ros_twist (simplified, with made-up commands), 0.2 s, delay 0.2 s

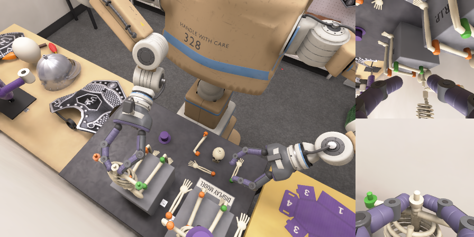R 557 -1 367, 94 25 -22, 27 -96 4, 10, tips 0 -12 145, 0 15 146. L 377 241 252, 40 -65 -64, 85 53 0, 28, tips 0 23 146, 0 -22 147. Base. Camera 610 195 832, -43 -27 -86, -52 85 0

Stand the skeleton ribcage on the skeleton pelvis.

right_twist: {linear: {x: 0.004, y: -0.003, z: -0.030}, angular: {x: -0.01, y: 0.12, z: 0.04}}
right_gripper: {position: 0.000}
right_thumb: {thumb_x: 0.000, thumb_y: 0.000, thumb_z: 0.000}
right_index: {index_x: 0.000, index_y: 0.000, index_z: 0.000}
left_twist: {linear: {x: 0.000, y: 0.002, z: 0.000}, angular: {x: 0.00, y: 0.00, z: 0.00}}
left_gripper: {position: 0.029}
left_thumb: {thumb_x: 0.000, thumb_y: 0.000, thumb_z: 0.000}
left_index: {index_x: 0.000, index_y: 0.000, index_z: 0.000}
cmd_vel: {linear: {x: 0.000, y: 0.000}, angular: {z: 0.00}}
